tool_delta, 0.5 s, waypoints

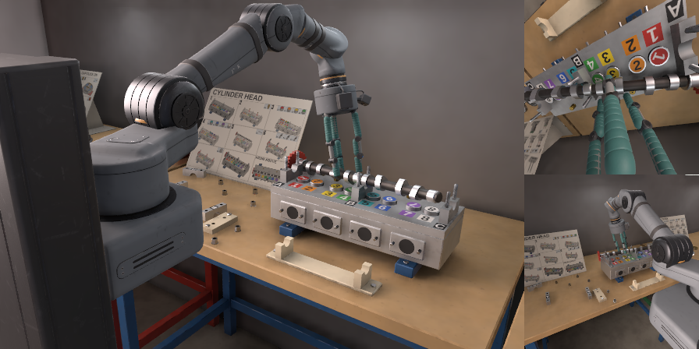R 205 377 1081, 15 96 -23, -93 22 31, 50. Base. Camera 1359, 0 34 94, 100 0 0

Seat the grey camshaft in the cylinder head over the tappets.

R504498518484488506500 B500500500
